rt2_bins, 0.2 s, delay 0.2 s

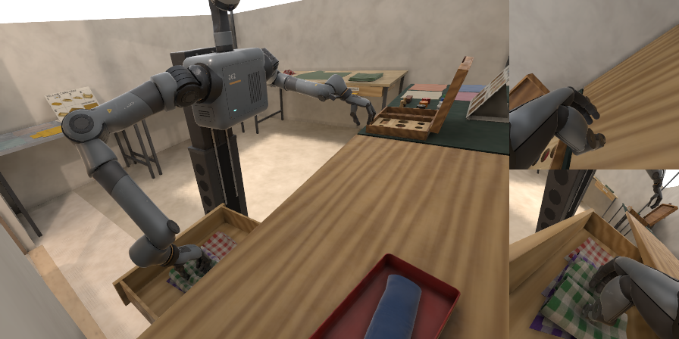R 178 -431 716, 0 0 -100, 9 100 0, 32, tips 17 22 124, 26 71 124, 6 71 124, -15 71 121. L 410 472 963, 21 3 -98, -96 -19 -21, 28, tips 17 -25 124, 26 -69 125, 6 -69 125, -15 -69 121. Base. Camera 749 -716 1379, -58 66 -47, 78 61 -11

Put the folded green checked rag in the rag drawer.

0 128 127 128 129 128 128 197 128 129 128 128 127 128 128 126 128 128 126 128 128 128 128 128 128 128 181 128 128 128 128 128 128 128 128 128 128 128 128 128 128 128
